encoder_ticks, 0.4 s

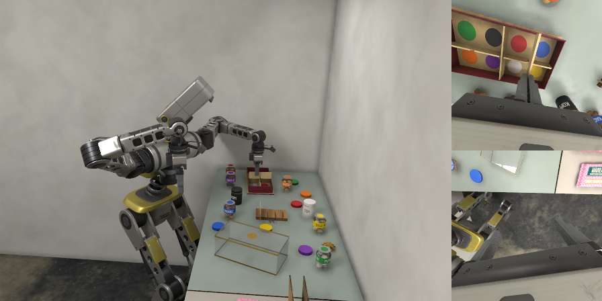R joints 141 53 -107 108 125 -104 5, 350 -232 340, 0 0 -100, 76 -65 0, 110. L joints 95 124 -97 126 86 -89 -138, 192 489 94, 0 0 -100, 64 -77 0, 2. Torso joints 319. Base. Camera 1273 -1096 938, -59 72 -35, 77 64 2
3647,2655,834,3281,3475,865,2108,110,3126,3455,947,3478,3031,1036,474,2,319,0,0,2048

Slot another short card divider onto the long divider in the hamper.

3647,2655,834,3281,3475,865,2108,110,3119,3453,921,3475,3016,1064,475,0,319,0,0,2048
